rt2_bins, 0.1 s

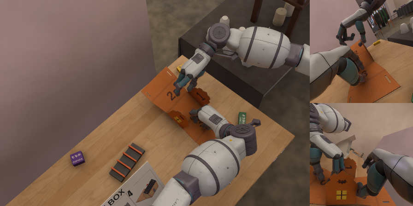R 766 -377 116, 14 53 -83, 22 80 55, 37, tips 21 18 142, 23 97 143, 9 55 93. L 661 -337 28, 38 -10 -92, -89 24 -39, 16, tips 21 -40 152, 30 -76 155, 6 -77 154. Base. Camera 435 213 1192, 32 -40 -86, -85 -51 -8

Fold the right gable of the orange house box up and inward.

0 121 129 131 128 128 128 173 128 128 128 128 128 128 128 128 128 128 128 128 128 128 128 174 129 127 128 128 128 128 128 128 128 128 128 128
